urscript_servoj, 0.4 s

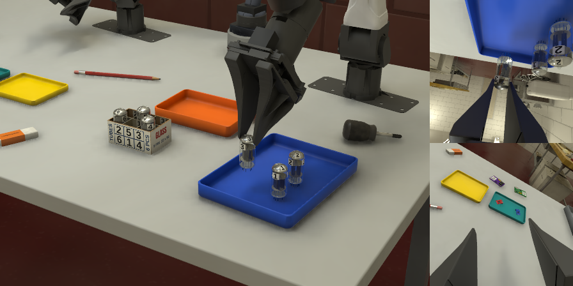R joints -56 -62 174 22 30 102, 273 -316 117, 92 18 -35, 36 -73 58, 75. L joints -9 1 123 7 84 -4, 473 349 85, 75 2 -66, -3 100 -1, 21. Camera 1183 859 506, -70 -56 -45, -63 78 0
servoj([-0.9843, -1.0800, 3.0287, 0.3855, 0.5243, 1.7798]) # right
rq_move(0) # right
servoj([-0.1490, 0.0224, 2.1533, 0.1145, 1.4746, -0.0706]) # left
rq_move(184) # left

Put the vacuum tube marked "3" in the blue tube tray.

servoj([-0.1507, 0.0332, 2.1798, 0.0655, 1.4772, -0.0675]) # left
rq_move(192) # left
